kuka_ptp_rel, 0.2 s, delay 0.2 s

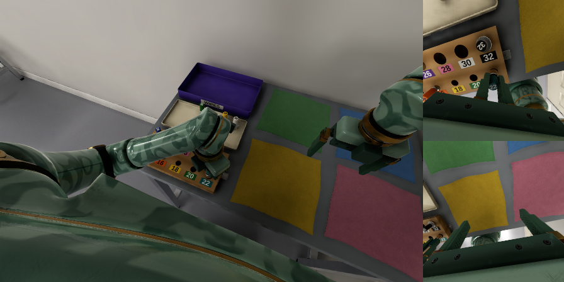R joints 115 40 -122 117 -108 79 -129, 412 -181 182, 0 0 -100, -1 -100 0, 110. L joints 27 24 -51 126 144 162 143, 307 113 72, -1 0 -100, -50 -87 0, 18. Torso joints 357. Base. Camera 122 27 578, 48 20 -86, 39 -92 0

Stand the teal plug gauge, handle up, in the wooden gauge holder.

L: PTP_REL {A1 -0.58, A2 -0.22, A3 0.18, A4 -0.19, A5 -0.25, A6 -0.50, A7 -0.04}
L: GRIP(14.6)
